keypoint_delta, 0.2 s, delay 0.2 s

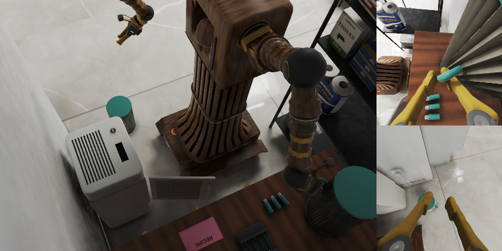R -290 1383 1217, -66 73 -14, 2 21 98, 29. L 437 1054 358, 54 82 19, 60 -22 -77, 10. Camera 2050, 3 88 47, 100 -4 0

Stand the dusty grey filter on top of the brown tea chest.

R500500500 L498508501496501506508497491
